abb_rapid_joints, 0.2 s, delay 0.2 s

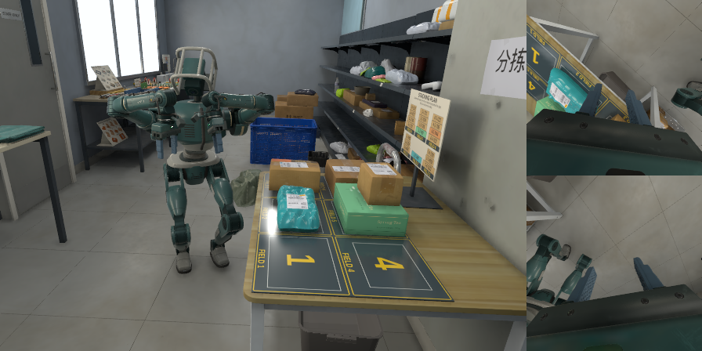R joints 117 32 -101 71 110 -103 -6, 531 -214 934, -3 -3 -100, 70 -72 0, 67. L joints 113 9 -90 81 90 -92 -18, 520 -9 929, 37 4 -93, -93 -1 -37, 43. Torso joints 186. Base. Camera 1848 -326 1307, -88 34 -34, 35 94 3
T_ROB_R: MoveAbsJ [116.8,31.7,-100.9,70.8,109.9,-103.3,-5.5], vmax, fine, tool0;
T_ROB_R: g_MoveTo 67.2;
T_ROB_L: MoveAbsJ [112.7,9.4,-90.4,80.5,90.3,-92.4,-18.3], vmax, fine, tool0;
T_ROB_L: g_MoveTo 43.4;
Set_torso [185.6];
Set_base [0.0,0.0,0.0];

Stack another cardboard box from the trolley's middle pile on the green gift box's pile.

T_ROB_R: MoveAbsJ [116.9,31.8,-100.9,71.1,109.9,-103.4,-5.3], vmax, fine, tool0;
T_ROB_L: MoveAbsJ [112.8,9.5,-90.3,80.8,90.3,-92.4,-18.2], vmax, fine, tool0;
Set_base [-63.8,37.6,0.1];
